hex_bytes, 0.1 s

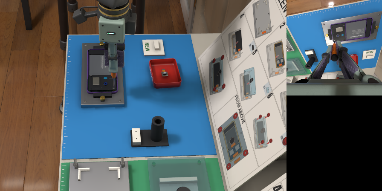R -32 744 808, 0 100 0, 9 0 100, 9. Camera 851, 3 72 69, 100 -5 0

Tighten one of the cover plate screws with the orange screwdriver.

8008018008007FE776FFF
